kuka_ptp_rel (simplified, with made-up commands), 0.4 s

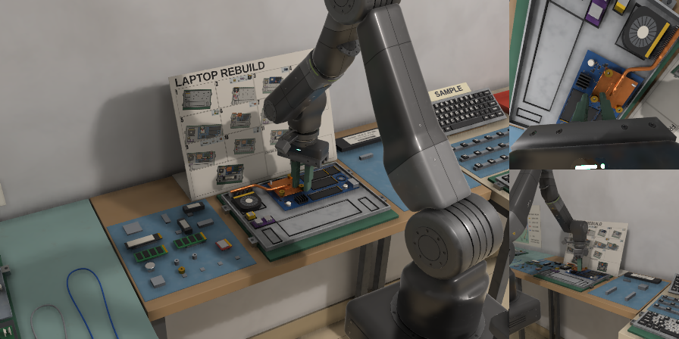R joints -8 43 94 0 43 -113, 535 4 40, 1 0 -100, 85 52 0, 20. Torso joints 433. Base. Camera -507 653 835, 76 -38 -52, -45 -89 -1

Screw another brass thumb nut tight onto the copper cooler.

PTP_REL {A1 0.09, A2 0.08, A3 -0.09, A4 0.34, A5 0.18, A6 -20.92}
GRIP(0.0)
